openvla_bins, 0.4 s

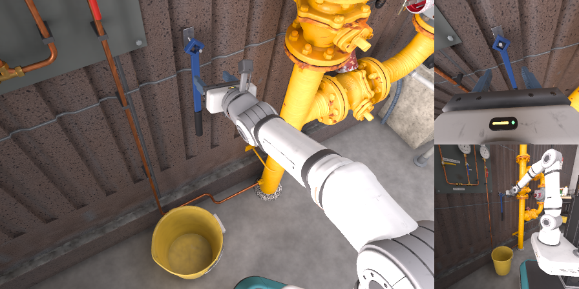R -12 -160 805, -41 -54 73, 91 -22 35, 66. Camera 1568, 2 -54 -84

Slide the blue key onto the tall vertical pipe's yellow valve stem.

128 114 135 158 133 106 153
